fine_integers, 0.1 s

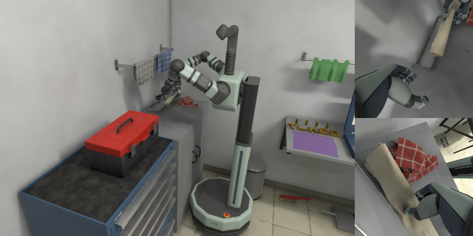R 540 -243 983, 61 12 -79, -79 -2 -61, 7, tips 13 23 105, 18 44 106, 2 42 107, -10 56 102. L 530 31 1030, -1 0 -100, -91 42 1, 51, tips 13 -8 104, 17 -71 105, 3 -71 105, -11 -71 102. Base. Camera -175 1589 1734, 31 -84 -44, -93 -36 2
53966,-24345,98330,-18610,17441,-5113,704,1258,2331,10530,1751,4397,10569,244,4193,10680,-1022,5609,10185,53010,3092,102981,16877,-26468,-96,5062,1257,-770,10431,1717,-7103,10487,290,-7081,10493,-1051,-7104,10199,0,0,0

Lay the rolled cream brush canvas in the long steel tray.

54903,-24314,97242,-18606,17427,-5118,0,1251,2848,10430,1727,4236,10566,310,3906,10523,-1017,5528,10179,53000,3100,102995,16877,-26469,-93,5056,1265,-780,10433,1715,-7193,10523,311,-7136,10472,-1065,-7132,10187,10,-6,0
